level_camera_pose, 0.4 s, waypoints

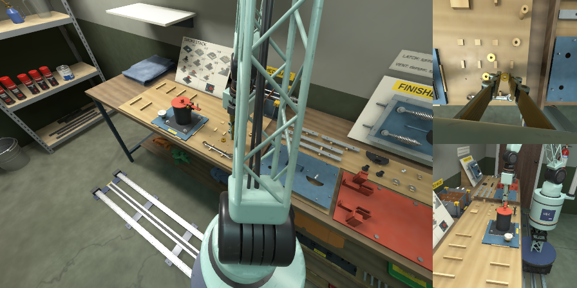R 95 610 595, 1 100 0, 75 0 -66, 24. Base. Camera 678, 0 74 67, 100 0 0
R524653399501600500575500434024 B500500500

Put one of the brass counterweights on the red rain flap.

R508638408500600499530499405015
